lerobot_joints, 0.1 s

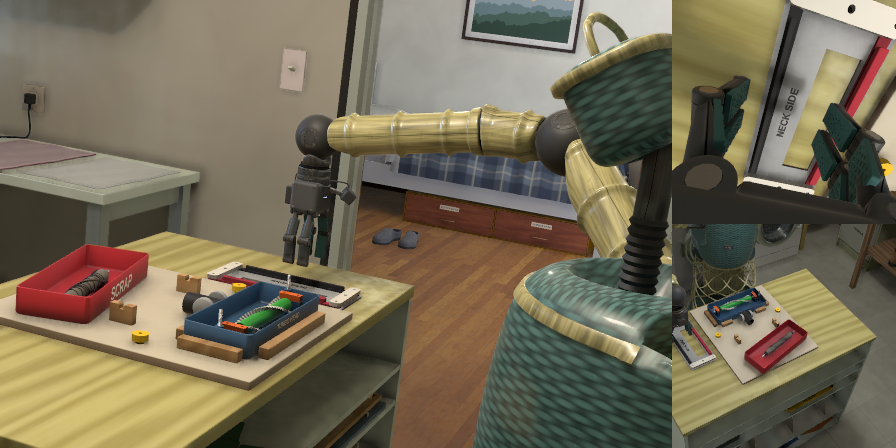R joints 124 28 46 69 -52 -79 0, 916 -269 70, 0 0 -100, -43 90 0, 74. Torso joints 440. Camera -547 1063 575, 70 -68 -22, -67 -73 11
{"j1.pos": 124.0, "j2.pos": 28.4, "j3.pos": 45.8, "j4.pos": 69.1, "j5.pos": -52.4, "j6.pos": -79.3, "j7.pos": -0.3, "grip.pos": 66, "t1.pos": 440.1}

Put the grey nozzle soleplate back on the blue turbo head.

{"j1.pos": 123.6, "j2.pos": 28.0, "j3.pos": 45.8, "j4.pos": 68.6, "j5.pos": -52.3, "j6.pos": -79.2, "j7.pos": -0.5, "grip.pos": 66, "t1.pos": 440.0}
